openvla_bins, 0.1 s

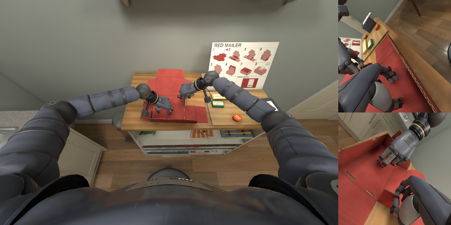R 100 -92 727, 1 30 95, -100 0 1, 0, tips 17 43 104, 18 57 108, 6 45 63, -10 42 56, -22 42 51. L -35 -3 710, -9 39 92, -100 -6 -7, 43, tips 15 -18 124, 25 -77 125, 6 -75 125, -10 -40 66, -21 -39 60. Base. Head 0 57. Camera 1496, 0 -54 -84

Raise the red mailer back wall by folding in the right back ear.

128 133 126 130 128 129 0 128 128 128 128 128 128 128 128 128 128 128 128 128 128 128 128 128 128 128 128 128 142 128 128 128 127 129 128 128 128 128 128 128 128 128 128 128 128 128 128 128 128
